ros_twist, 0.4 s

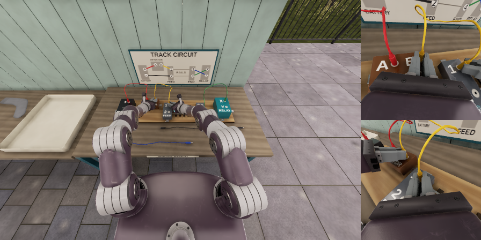R 685 84 68, 65 65 -39, 71 -70 1, 12. L 723 208 73, 87 -30 -39, -32 -95 -1, 12. Base. Camera 8 0 780, 59 0 -81, 1 -100 0

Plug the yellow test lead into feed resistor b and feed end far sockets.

right_twist: {linear: {x: 0.001, y: 0.000, z: 0.011}, angular: {x: 0.00, y: 0.00, z: 0.00}}
right_gripper: {position: 0.000}
left_twist: {linear: {x: 0.001, y: -0.002, z: 0.014}, angular: {x: 0.00, y: 0.00, z: 0.00}}
left_gripper: {position: 0.000}
cmd_vel: {linear: {x: 0.000, y: 0.000}, angular: {z: 0.000}}
